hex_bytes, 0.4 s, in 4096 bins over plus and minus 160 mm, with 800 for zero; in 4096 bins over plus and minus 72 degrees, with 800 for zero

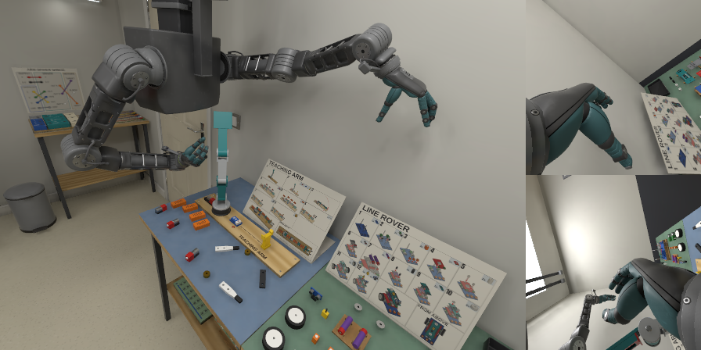R -199 352 875, 63 -77 4, 29 18 -94, 40, tips 15 19 124, 23 74 125, 6 74 125, -10 40 66. L 406 139 658, 25 96 15, -84 14 52, 96, tips 15 12 123, 21 -106 124, 4 -106 125, -13 -107 122. Base. Camera 1591, 5 47 88, 100 -10 0

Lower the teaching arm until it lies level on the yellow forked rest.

7EA5C186F8CE7005AD945800800800800800800800800800800800800800800800800800800000800800800800800800800800800800800800800800800
